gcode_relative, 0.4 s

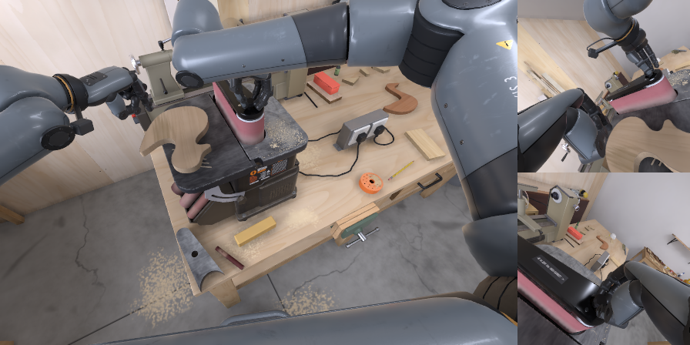R 606 -46 1211, 0 0 -100, 41 -91 0, 14, tips 13 32 123, 25 64 125, 6 59 125, -13 55 121. L 583 196 1233, 34 -24 -91, -74 53 -42, 0, tips 23 -44 81, 24 -48 124, 6 -44 75, -13 -40 67. Base. Head -7 54. Camera 120 -11 1579, 58 -7 -81, -12 -99 0

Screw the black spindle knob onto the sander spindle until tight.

T1 G91 G1 X0.0 Y0.0 Z0.0 A0.0 B0.0 C0.0 S16.7
T1 M100 (thumb) -14.8 -38.3 18.2
T1 M100 (index) 2.0 26.4 11.0
T1 M100 (middle) 0.0 15.0 5.6
T1 M100 (ring) 0.3 2.1 0.0
T2 G91 G1 X-0.4 Y1.2 Z0.2
